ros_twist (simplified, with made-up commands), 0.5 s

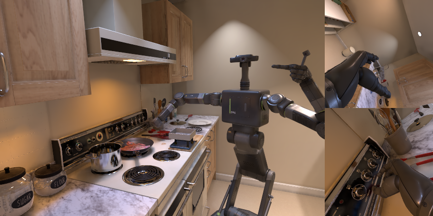R 328 -801 140, 44 -87 -23, -89 -44 -6, 17, tips 15 24 124, 16 70 125, 6 43 75, -10 40 66, -21 39 59. L 393 371 579, 83 -53 17, -55 -83 11, 96, tips 15 12 123, 21 -106 124, 4 -106 125, -13 -107 122, -28 -104 102. Base. Camera 1384 686 567, -65 -74 -16, -75 66 -4

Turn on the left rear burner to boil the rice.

right_twist: {linear: {x: -0.022, y: -0.040, z: -0.011}, angular: {x: -0.10, y: 0.05, z: -0.04}}
right_gripper: {position: 0.017}
right_thumb: {thumb_x: 0.000, thumb_y: 0.000, thumb_z: 0.000}
right_index: {index_x: 0.000, index_y: 0.000, index_z: 0.000}
right_middle: {middle_x: 0.000, middle_y: 0.000, middle_z: 0.000}
right_ring: {ring_x: 0.000, ring_y: 0.000, ring_z: 0.000}
right_little: {little_x: 0.000, little_y: 0.000, little_z: 0.000}
left_twist: {linear: {x: 0.001, y: -0.001, z: 0.000}, angular: {x: 0.00, y: 0.00, z: 0.00}}
left_gripper: {position: 0.096}
left_thumb: {thumb_x: 0.000, thumb_y: 0.000, thumb_z: 0.000}
left_index: {index_x: 0.000, index_y: 0.000, index_z: 0.000}
left_middle: {middle_x: 0.000, middle_y: 0.000, middle_z: 0.000}
left_ring: {ring_x: 0.000, ring_y: 0.000, ring_z: 0.000}
left_little: {little_x: 0.000, little_y: 0.000, little_z: 0.000}
cmd_vel: {linear: {x: 0.000, y: 0.000}, angular: {z: 0.000}}
